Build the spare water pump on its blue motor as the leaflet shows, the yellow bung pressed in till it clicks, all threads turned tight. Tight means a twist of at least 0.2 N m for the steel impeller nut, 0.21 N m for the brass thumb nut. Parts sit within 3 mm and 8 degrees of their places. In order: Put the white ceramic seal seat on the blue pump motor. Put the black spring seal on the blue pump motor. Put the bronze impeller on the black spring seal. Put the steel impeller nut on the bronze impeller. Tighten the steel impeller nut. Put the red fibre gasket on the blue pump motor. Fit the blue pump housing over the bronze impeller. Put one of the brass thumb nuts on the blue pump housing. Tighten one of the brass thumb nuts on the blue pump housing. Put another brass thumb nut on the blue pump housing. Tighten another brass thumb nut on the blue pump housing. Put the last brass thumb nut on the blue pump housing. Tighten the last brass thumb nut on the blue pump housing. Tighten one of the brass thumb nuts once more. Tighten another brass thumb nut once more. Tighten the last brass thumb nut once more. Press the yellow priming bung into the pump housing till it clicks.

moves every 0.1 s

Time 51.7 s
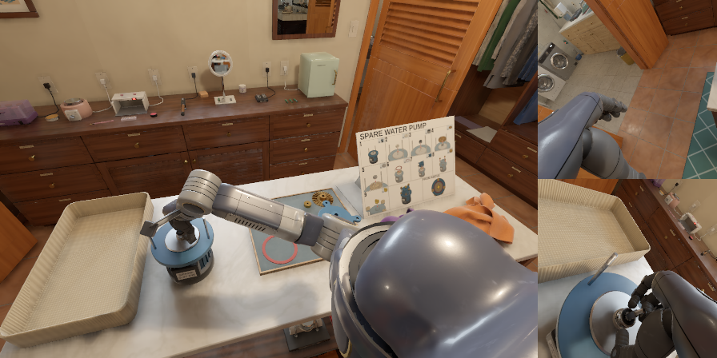C539 R440632354500600500425500566020t517522608i517570608m507544568r490541560l478541554e533613339 L357587225499600500589501455096t515512623i521394624m504394625r487393622l472396602e403572151 E457540

Rm500500506r500499505l500500503
Rt500500499r500498503
Rm500500503r500500502l500500502
R499498502r500500502
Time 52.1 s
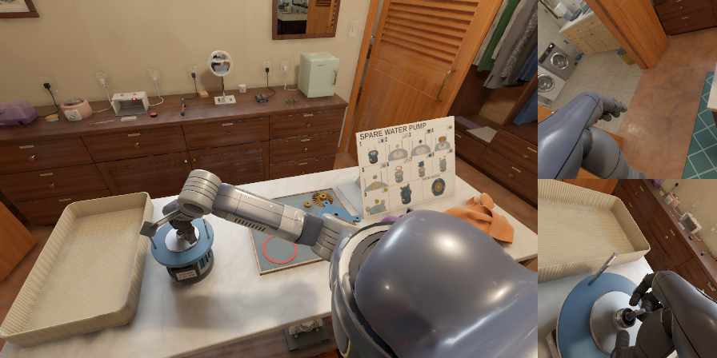C539 R439632354500600500425500566022t517521606i517573608m507544573r490540565l478541557e533613339 L357587225499600500589501455096t515512623i521394624m504394625r487393622l472396602e403572151 E457540

R499491502
R500481502l500499501
R500470502
R499464501
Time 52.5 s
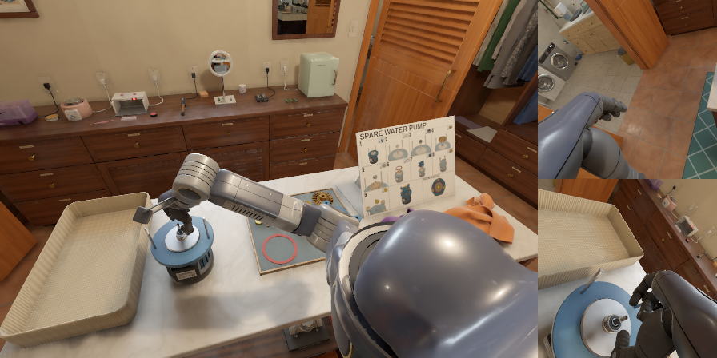C539 R439620354499600500425499566022t517521606i517573608m507544574r490540566l478540559e531609342 L357587225499600500589501455096t515512623i521394624m504394625r487393622l472396602e403573151 E457540

R499462501l501500501e482471519
R500467502
R500475502500500499500l501499501
R499485502
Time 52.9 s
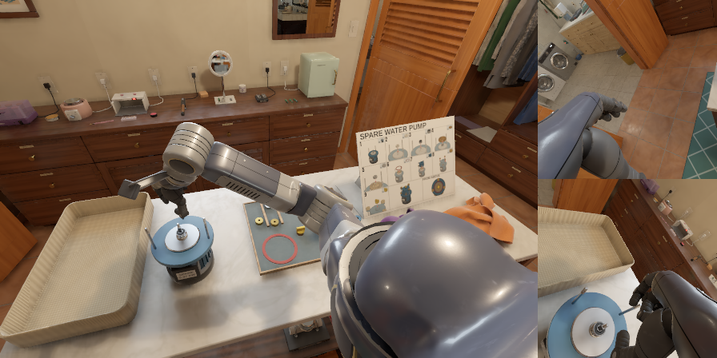C539 R439607354500600501425500566022t517521606i517573608m507544574r490540566l479539560e526600347 L357587225499600500589501455096t515512623i521394624m504394625r487393622l472396602e403572151 E457540

hold
R500501502
hold
hold
R510506509500505500500t499498500i499502499
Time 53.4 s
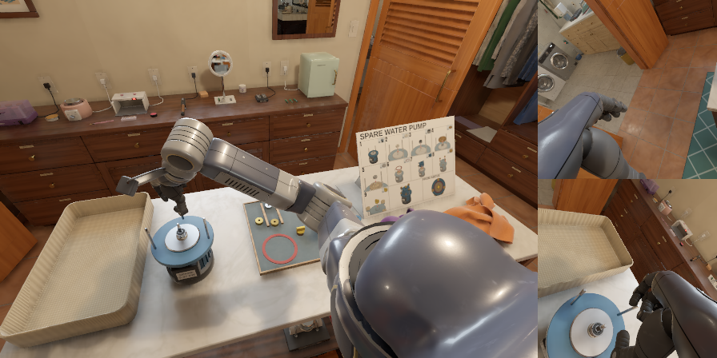C539 R440606354500600501425500567022t517521606i517573608m507544574r490540566l479539560e526599348 L357587225499600500589501455096t515512623i521394624m504394625r487393622l472396602e403572151 E457540

R523510516500510500500
R536514523499514500500i500501500
R544517528499518500500e527510492
R548519531500520500500e529510490
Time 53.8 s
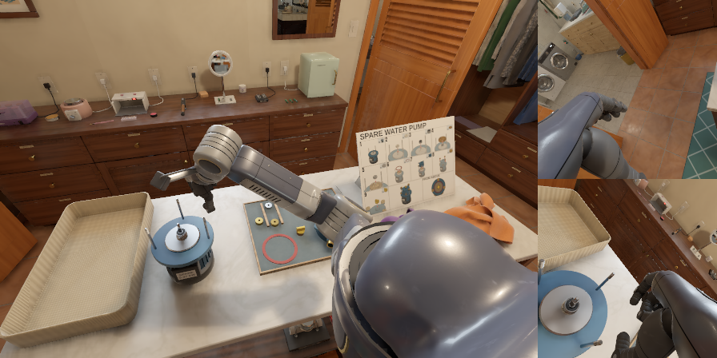C539 R457612364500600500443500582025t516519606i517574608m507544574r490540566l479539560e536605344 L357587225499600500589501455096t515512623i521394624m504394625r487393622l472396602e403573151 E457540

R549520531500520500500e528511487
R549520531500521500500e525511485
R549520531500521499500e523510484
R549519531500520499500e520509484
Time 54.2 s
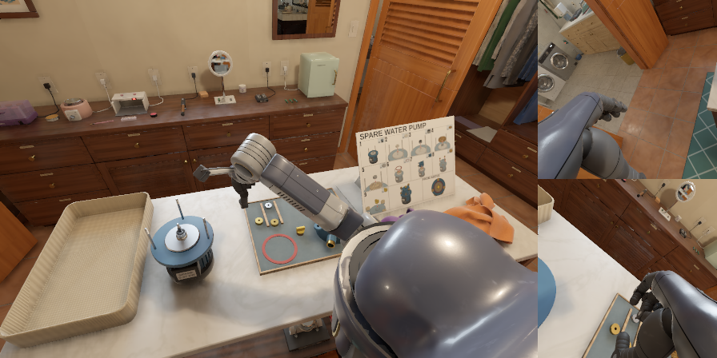C539 R479620377500600500472500596025t516519606i517574608m507544574r490540566l479539560e550611336 L356587225499600500589501455096t515512623i521394624m504394625r487393622l472396602e403573151 E457540

R550519532500520499500e519508484
R550520532500521500500e517507485
R549520531500521500500e514506486
R549519531500521499500e511505487
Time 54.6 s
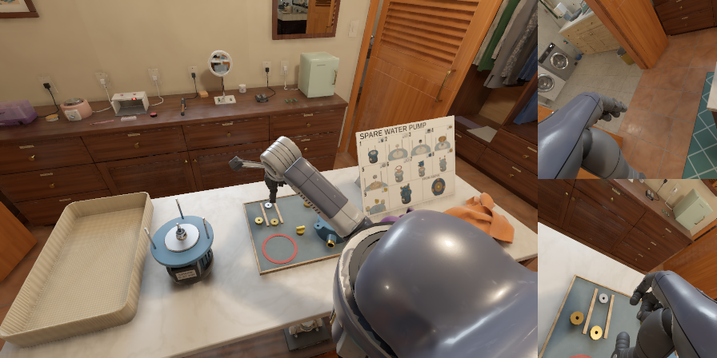C539 R501627390500600500503500600025t516519606i517574608m507544574r490540566l479539560e557615329 L356587225499600500589501455096t515512623i521394624m504394625r487393622l472396602e403572151 E457540

R549519531500520499500e510503489
R549520531500520500500e509502491
R550520532500521500500e508501493
R550519532500521500500e506499496
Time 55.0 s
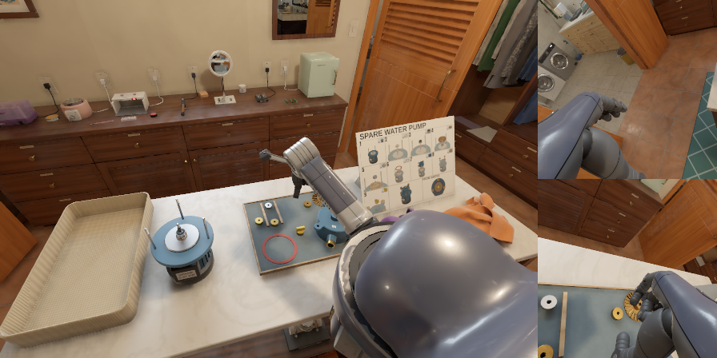C539 R523636403499600500535501594025t516519606i517574608m507544574r490540566l479539560e560616325 L356587225499600500589501455096t515512623i521394624m504394625r487393622l472396602e403573151 E457540

R550519532500520500500e505498499
R547520530500519499500e505497500
R543521528500517499500e503496501
R534521524501515500500e502498501
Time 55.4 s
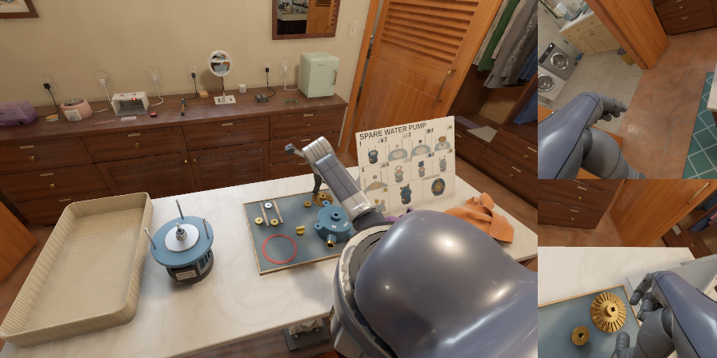C539 R543644415499600499559501581025t516519606i517574608m507544574r490540566l479539560e561613327 L356587225499600500589501455096t515512623i521394624m504394625r487393622l472396602e403573151 E457540

R524522518501512500500
R513522512501507499500
R506520507
R502514504500500500500
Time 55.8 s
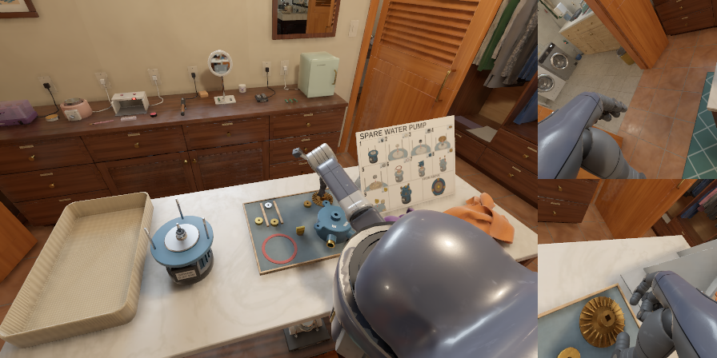C539 R548651418500600500566500575025t516519606i517574608m507544574r490540566l479539560e559613329 L356587225499600500589501455096t515512623i521394624m504394625r487393622l472396602e403572151 E457540

hold
hold
hold
R497513507
R495522511500500499500
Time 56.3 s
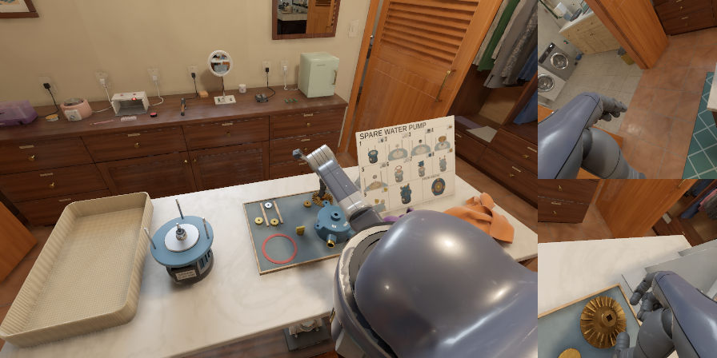C539 R548653419500600500566500575025t516519606i517574608m507544574r490540566l479539560e558614329 L356587225499600500589501455096t515512623i521394624m504394625r487393622l472396602e403572151 E457540

R496524510
R498521507
R499516504
R501512503
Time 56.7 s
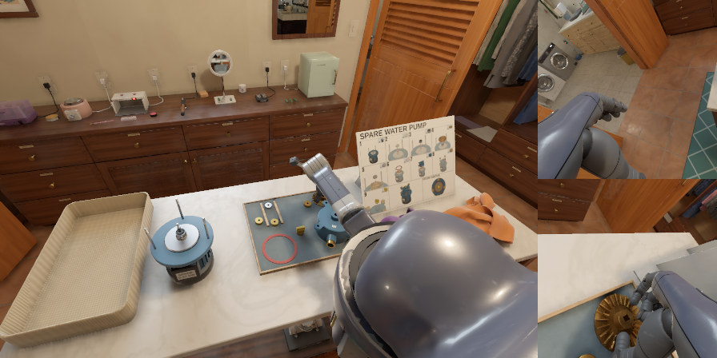C539 R547661421500600500566500575025t516519606i517574608m507544574r490540566l479539560e556615329 L356587225499600500589500455096t515512623i521394624m504394625r487393622l472396602e403572151 E457540

hold
R500505503
hold
Rt501504500i501495500
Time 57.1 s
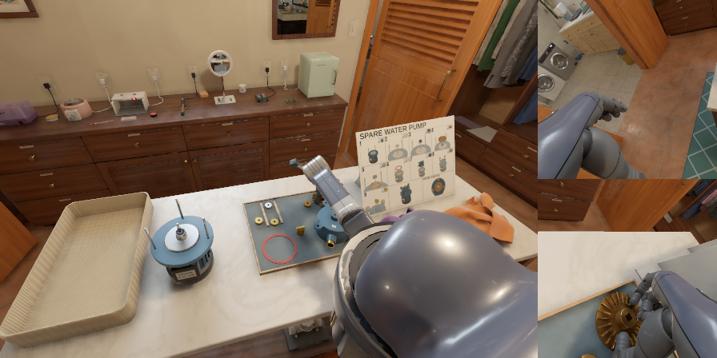C539 R547662421500600500566499575025t516519606i517574608m507544574r490540566l479539560e555615329 L356587225499600500589501455096t515512623i521394624m504394625r487393622l472396602e403572151 E457540

hold
Ri500495500
Rt500502500i500495500
Rt500503500i500495500
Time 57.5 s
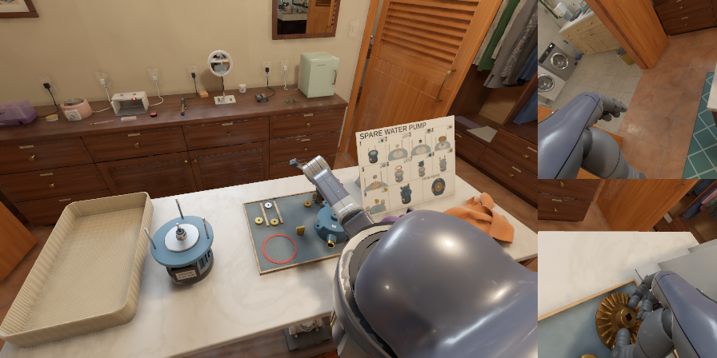C539 R547662421500600500566499575017t517524606i517568608m507544574r490540566l479539560e555615329 L356587225499600500589501455096t515512623i521394624m504394625r487393622l472396602e403572151 E457540

Ri500495500
Rt501503500i501495500
Rt501503500i500500499
Rt500504500
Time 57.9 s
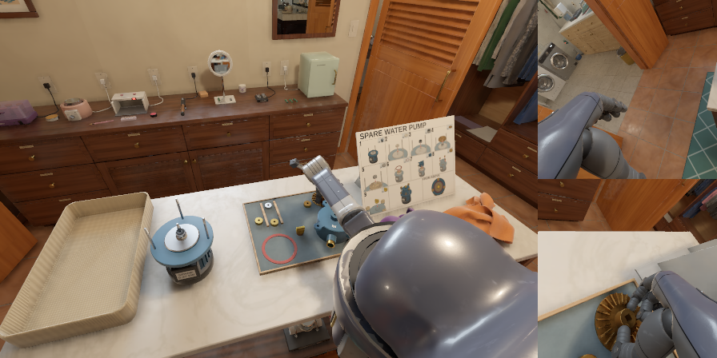C539 R547662421500600500566499575012t517527607i518564608m507544574r490540566l479539560e555615329 L356587225499600500589501455096t515512623i521394624m504394625r487393622l472396602e403572151 E457540

Rt500501499i501497499
Rt500503498i501492498m500500497r500500497l500500498
Rt500506497i501490496
R500500503i501492497m500500497r500500497l501500497
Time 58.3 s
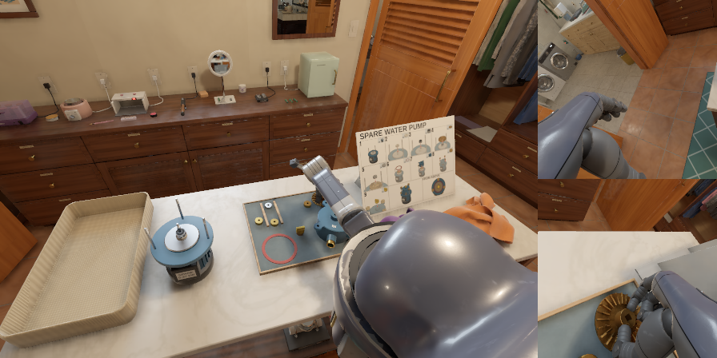C539 R547662421500600500566500575011t517528606i518563608m507544571r490540564l479539558e555615329 L356587225499600500589501455096t515512623i521394624m504394625r487393622l472396602e403572151 E457540

R500496503m500500497r500500497
R500489504m500500497r500500497l501501497e510498495
R500481504m500500497r500500497
R500477503
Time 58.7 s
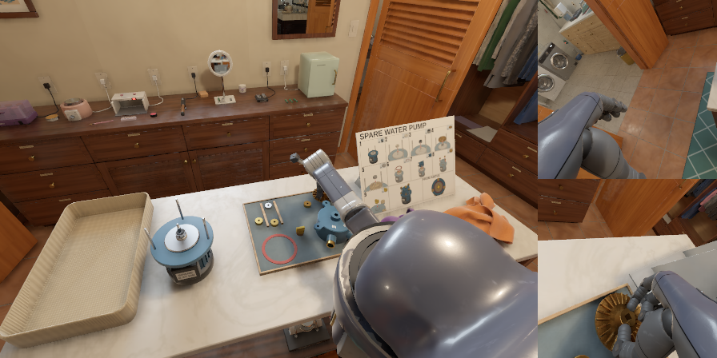C539 R547656421500600501566499575010t517529607i518563608m507544568r490540560l479540555e557613330 L356587225499600500589501455096t515512623i521394624m504394625r487393622l472396602e403573151 E457540

R499479503m500500497r500501497l500500498
R500486503
R500495503m500500497l500500498
hold
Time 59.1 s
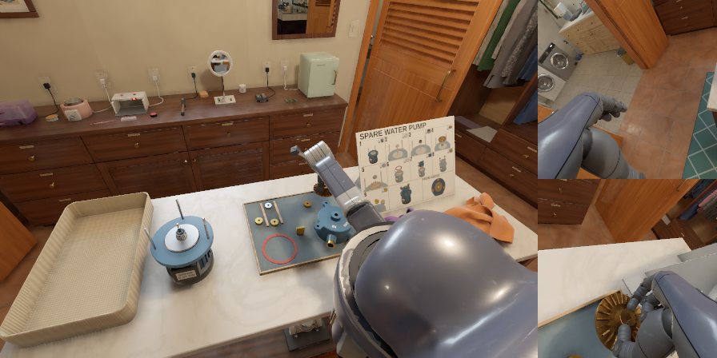C539 R547650421500600500566499575010t517529607i518563608m507544564r491541558l479540552e558612331 L356587225499600500589501455096t515512623i521394624m504394625r487393622l472396602e403573151 E457540

Rm500501498r499501499l500501499
hold
R494499500499497500500
R484494494499493500500r500501499l500501499
R472489486500489500500
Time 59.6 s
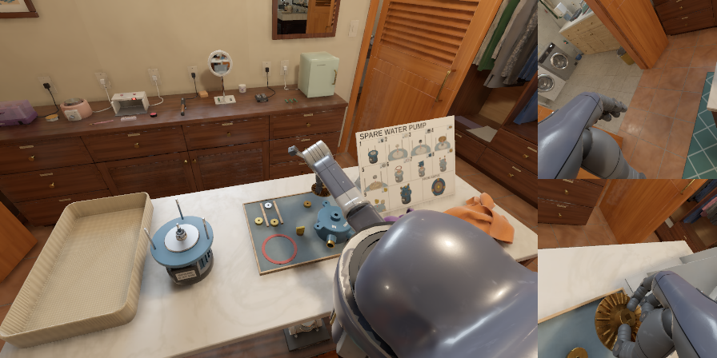C539 R543649419500600500562500578011t517529607i518563608m507545563r490542557l478541551e558613330 L356587224499600500589501455096t515512623i521394624m504394625r487393622l472396602e403573151 E457540

R462484478500485500500e508510484
R455481474499482500500e508508487
R452480473499481501500e504506490
R451480473499480501500e501504494
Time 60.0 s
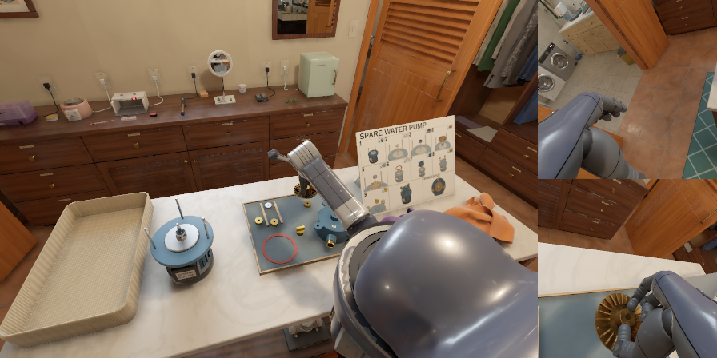C539 R525640407500600500540500591011t517529607i518563608m507545563r490542556l478542551e559616326 L356587225500600500589500455096t515512623i521394624m504394625r487393622l472396602e403573151 E457540

R451479473499480501500e499501499
R451480472499480501500e497499503
R451480472499480500500e495497508
R451479473499481500500e492494513
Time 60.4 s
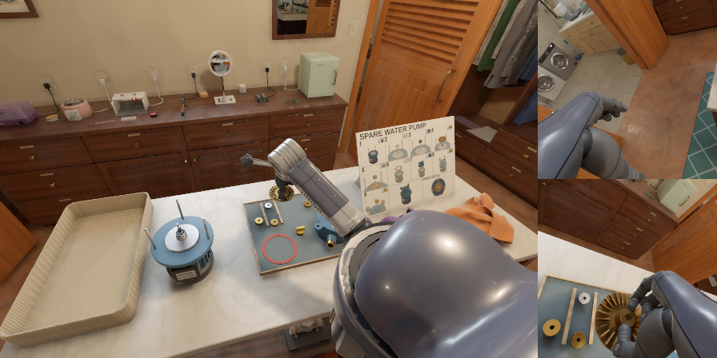C539 R504630394500600500511500599011t517529607i518563608m507545563r490542556l478542551e557616328 L356587225499600500589501455096t515512623i521394624m504394625r487393622l472396602e403573151 E457540

R451479473499481501500e489491516
R451479473499480501500e485489518
R451479472499480500500e481487521
R452479472499481500500e477485523
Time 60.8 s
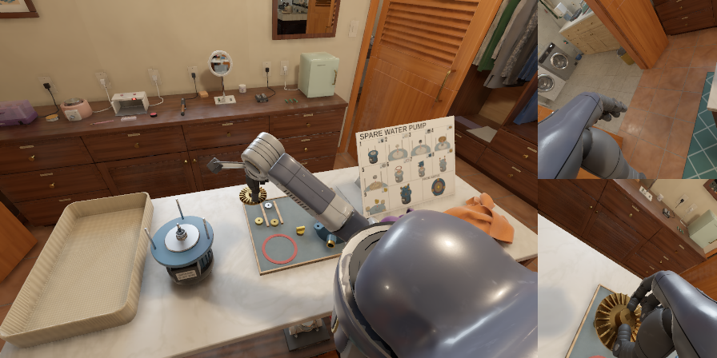C539 R482620381500600500482500598011t517529607i518563608m507545563r490542556l478542551e551612335 L356587225499600500589501455096t515512623i521394624m504394625r487393622l472396602e403573151 E457540

R452479473500481501500e473483523
R451479473499480501500e470481523
R451479472499480501500e465479523
R453480473499481500500e462478521
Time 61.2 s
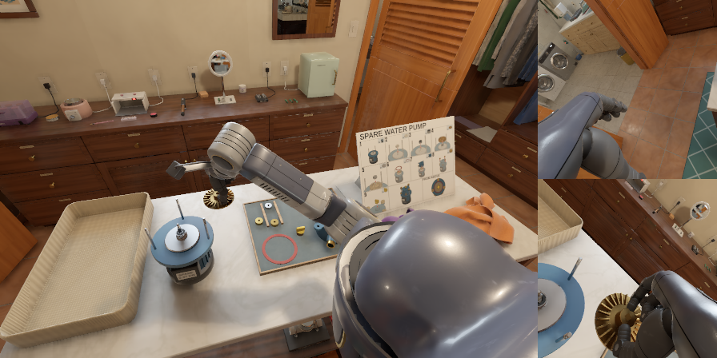C539 R461610367500600499453501588011t517529607i518563608m507545563r490542556l478542551e539605344 L356587225499600500589501455096t515512623i521394624m504394625r487393622l472396602e403573151 E457540

R454482474499482500500e462478518
R460489478500483501500
R468500483500485501500
R478510489499489501500
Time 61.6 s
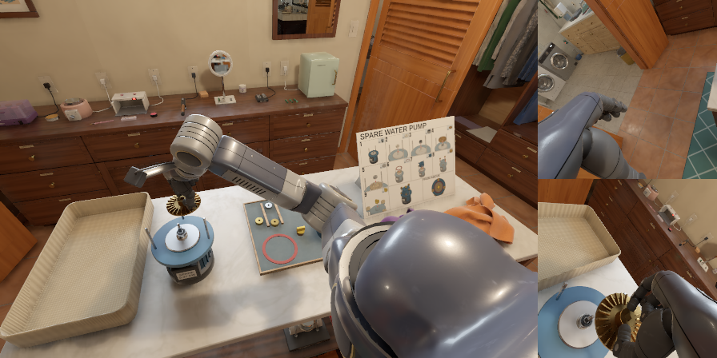C539 R444605357500600499432501574011t517529607i518563608m507545563r490542556l478542551e528600348 L357587225499600500589501455096t515512623i521394624m504394625r487393622l472396602e403572151 E457540

R487519493
R493523497
R496522500
R499516502
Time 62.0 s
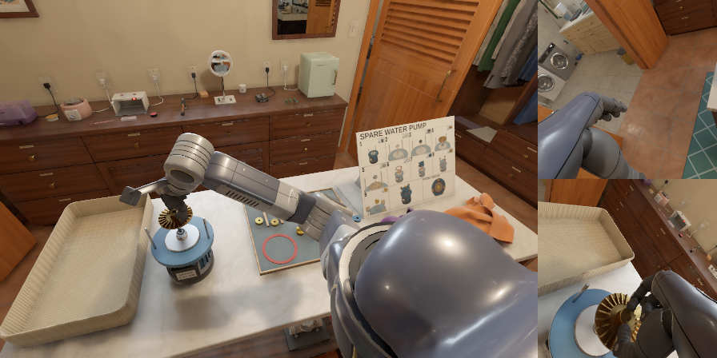C539 R440614354500600498429501571011t517529607i518563608m507545563r490542556l478542551e527605345 L357587225499600500589501455096t515512623i521394624m504394625r487393622l472396602e403572151 E457540

R500508502
hold
hold
hold
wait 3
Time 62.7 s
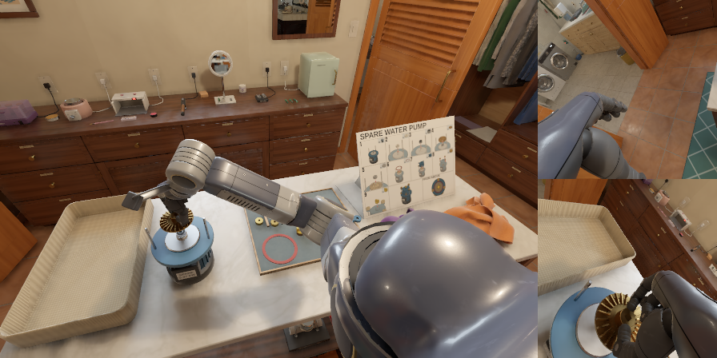C539 R440615354499600498429501571011t517529607i518563608m507545563r490542556l478542551e527606344 L357587225499600500589501455096t515512623i521394624m504394625r487393622l472396602e403572151 E457540

R499506501499499500500
R499511501e497499501
R499513502499499500500e498500500
R500511502e497501499
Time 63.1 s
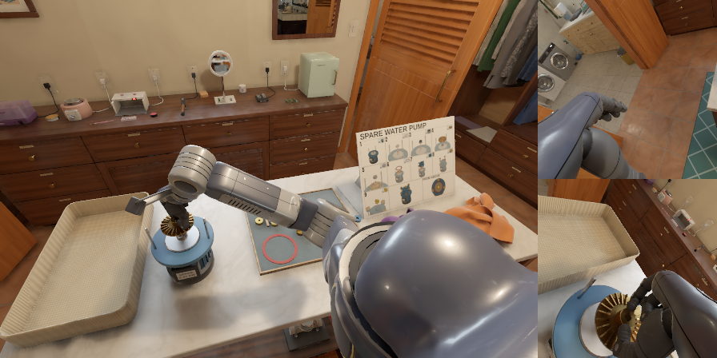C539 R439619354499600497428501570011t517529607i518563608m507545563r490542556l478542551e529607343 L357587225499600500589501455096t515512623i521394624m504394625r487393622l472396602e403573151 E457540

R500511502e497501500
R500511502
R500510502
R499509502
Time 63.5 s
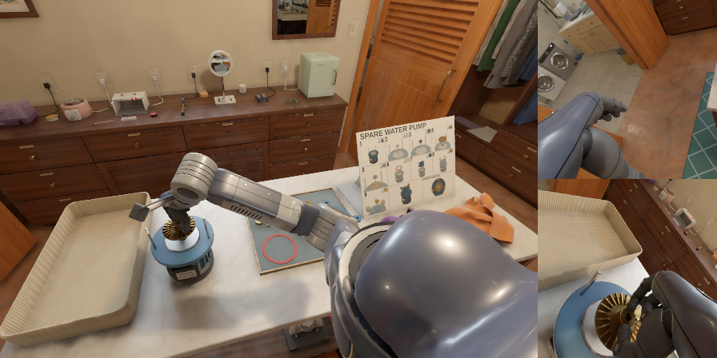C539 R439623354499600498428501570011t517529607i518563608m507545563r490542556l478542551e530609342 L357587225499600500589501455096t515512623i521394624m504394625r487393622l472396602e403572151 E457540

R499509502
R500509501
R500508502
R500507502
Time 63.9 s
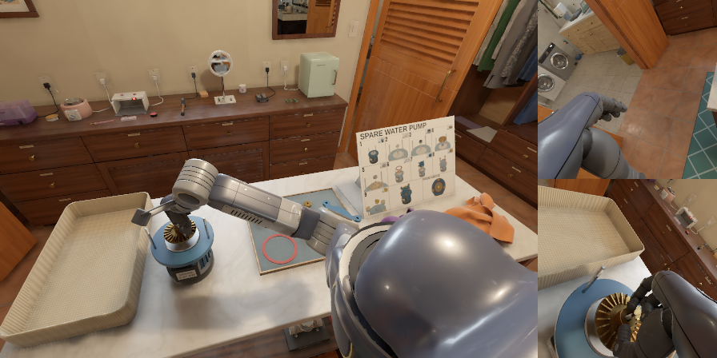C539 R439626354499600497428501570011t517529607i518563609m507545563r490542556l478542551e530611341 L357587225499600500589501455096t515512623i521394624m504394625r487393622l472396602e403572151 E457540

R500505502
hold
hold
R500503501t500504498i501493497r500501500
Rt500501499i501498499r500501500
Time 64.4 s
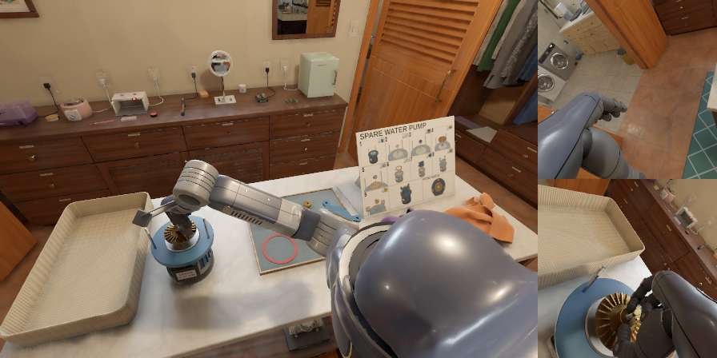C539 R439627354499600498428501570011t517529607i518563608m507545563r490542556l478542551e531611340 L357587225499600500589501455096t515512623i521394624m504394625r487393622l472396602e403572151 E457540

Rt500499500i500501500r500499500
Rt500497500i500502500r500499500
Rt499496501i499503500
Rt499495500i499504500
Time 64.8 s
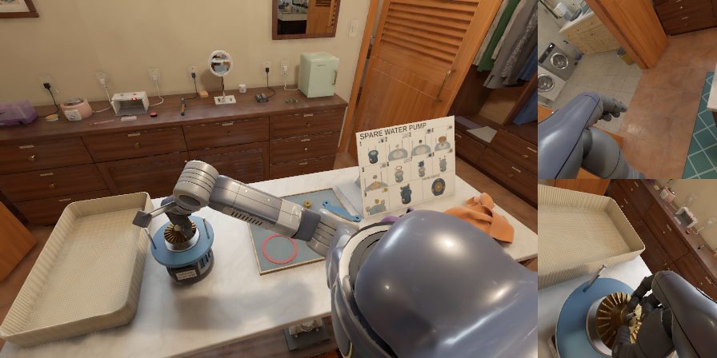C539 R439627354499600497428501570015t517526607i517566608m507545563r490542556l478541551e531611340 L357587225499600500589501455096t515512623i521394624m504394625r487393622l472396602e403572151 E457540

Rt499495499i499507499m500499505r500500503l500500503
Rt500497499m500498507r500499504l500499503
Rm500498507r500499507l501498506
Rm500500506l500499503
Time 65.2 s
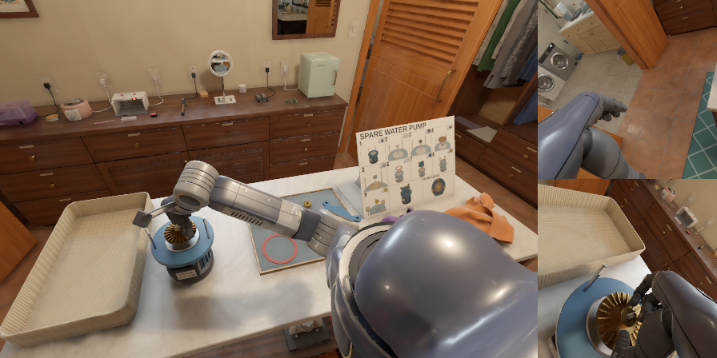C539 R440627354499600497428501570022t517521606i517573608m507543570r490541561l478540555e531611340 L357587225499600500589501455096t515512623i521394624m504394625r487393622l472396602e403572151 E457540

R499501502r500499504l500500503
R499496502i500499500m500501503r500500502l500500502
R500489502r500500502
R500480502
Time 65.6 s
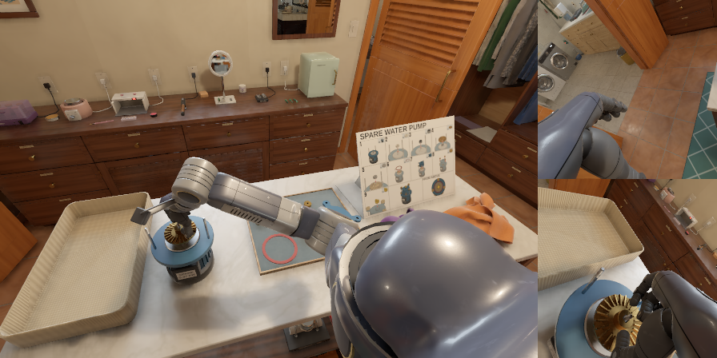C539 R439624354499600497428501570022t517521606i517572608m507543574r490540565l478540558e530610341 L357587225499600500589501455096t515512623i521394624m504394625r487393622l472396602e403572151 E457540

R500474502l500500501
R500471502e486477515
R500471502e485475515
R500476502l501499501e485479512
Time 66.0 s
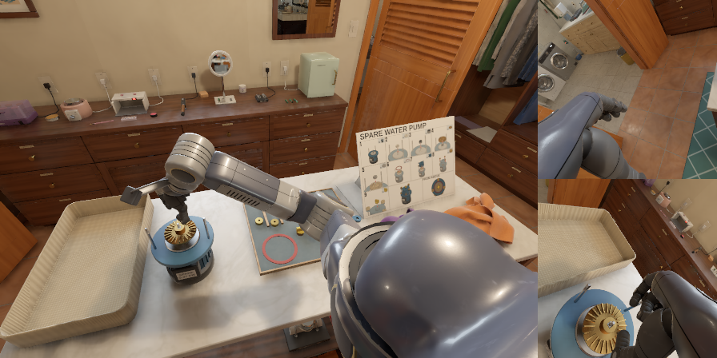C539 R440611354499600498428501570022t517521606i517572608m507544574r490540566l478540559e527603346 L357587225499600500589501455096t515512623i521394624m504394625r487393622l472396602e403572151 E457540

R499484503e486485508
R499492503e490488506
R500499502
hold
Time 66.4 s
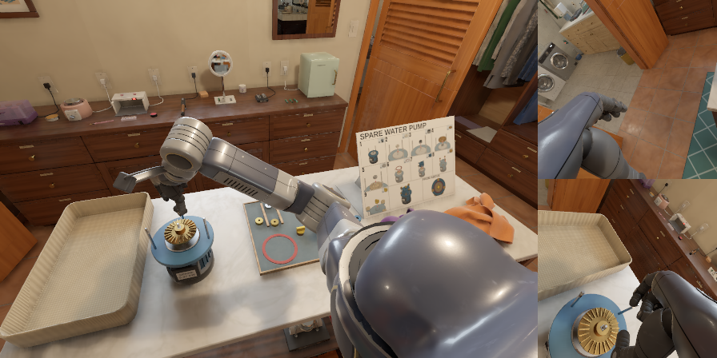C539 R439606354499600498428501570022t517521606i517572608m507544574r490540566l479539560e525599348 L357587225499600500589501455096t515512623i521394624m504394625r487393622l472396602e403572151 E457540

hold
hold
Rt500498504i500504506m499500504
Rt501490514i501514515m499503522
Rt501478517i503525516m498525542
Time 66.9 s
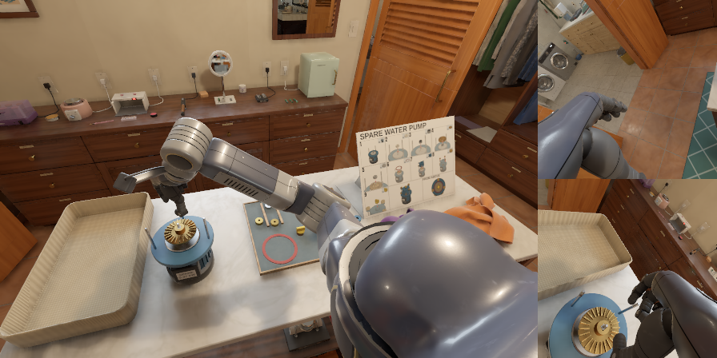C539 R440606354499600497428501570034t518515617i517583620m506544590r490540566l479539560e525600348 L357587225499600500589501455096t515512623i521394624m504394625r487393622l472396602e403572151 E457540

Rt501471511i504524509m500549542
Rt498479503i506516501m500556525
Ri505508499m502535507
Rt498496499m501517500
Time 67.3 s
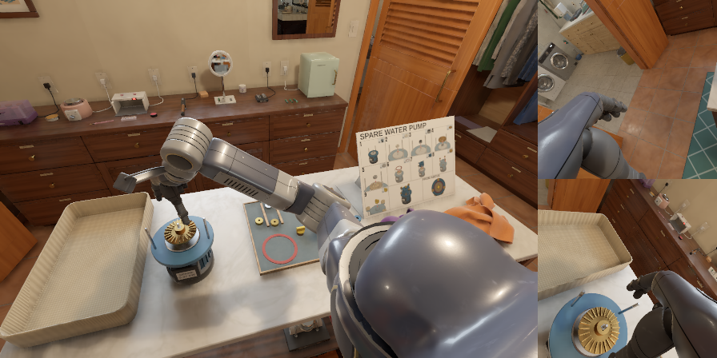C539 R440606354499600497428501570096t516490623i523606624m506602625r490540566l479539560e525600348 L357587225499600500589501455096t515512623i521394624m504394625r487393622l472396602e403572151 E457540

Ri501501500m501506500
hold
R504501506500501500500t500513501i500492501m500489500
R511499513500504500500t500517501i500488501m500488500
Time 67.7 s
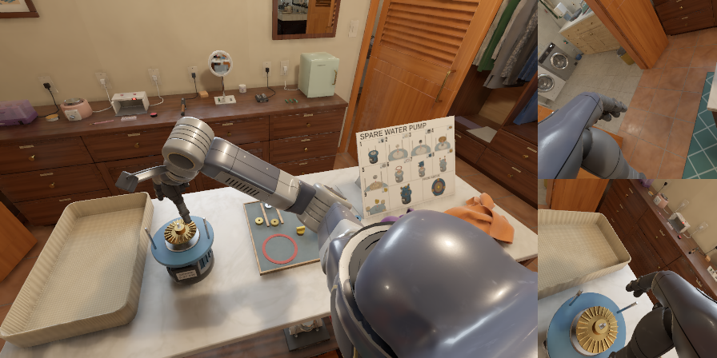C539 R441606355499600498429501571089t516496624i524600625m506599625r490540566l479539560e526600348 L357587225499600500589501455096t515512623i521394624m504394625r487393622l472396602e403572151 E457540

R521504522500506500500t500514501i500487501m500488500
R531516531500507500500t499512500i500488500m500488500
R536524536500507500500t499514500i500489500m500488500
R538528537500508500500t500513500i500490500m500488500e529513488
